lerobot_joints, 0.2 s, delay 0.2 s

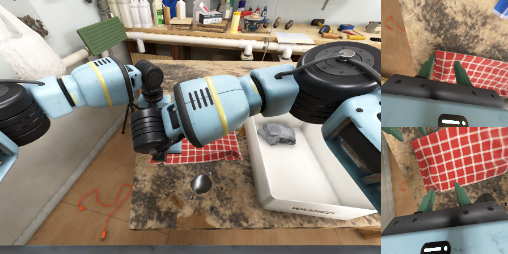R joints 125 -2 -107 100 -105 77 -74, 453 79 78, 39 -1 -92, -1 -100 0, 48. L joints 115 21 -97 70 91 -83 48, 604 128 63, 2 0 -100, -3 -100 0, 48. Torso joints 425. Base. Head 0 47. Camera 184 0 483, 68 0 -73, 0 -100 0
{"right_j1.pos": 125.4, "right_j2.pos": -1.7, "right_j3.pos": -106.6, "right_j4.pos": 99.8, "right_j5.pos": -105.2, "right_j6.pos": 77.1, "right_j7.pos": -74.2, "right_grip.pos": 43, "left_j1.pos": 114.6, "left_j2.pos": 20.6, "left_j3.pos": -96.7, "left_j4.pos": 70.3, "left_j5.pos": 91.4, "left_j6.pos": -83.2, "left_j7.pos": 48.0, "left_grip.pos": 44, "t1.pos": 424.7, "forward.pos": 0.0, "left.pos": 0.0, "turn_left.pos": 0.0, "pan.pos": 0.0, "tilt.pos": 47.0}

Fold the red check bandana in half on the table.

{"right_j1.pos": 121.2, "right_j2.pos": -6.2, "right_j3.pos": -109.9, "right_j4.pos": 94.4, "right_j5.pos": -109.4, "right_j6.pos": 74.2, "right_j7.pos": -74.3, "right_grip.pos": 43, "left_j1.pos": 111.7, "left_j2.pos": 17.5, "left_j3.pos": -97.0, "left_j4.pos": 66.5, "left_j5.pos": 90.5, "left_j6.pos": -81.9, "left_j7.pos": 49.2, "left_grip.pos": 44, "t1.pos": 424.6, "forward.pos": -0.1, "left.pos": 0.0, "turn_left.pos": 0.0, "pan.pos": 0.0, "tilt.pos": 47.2}
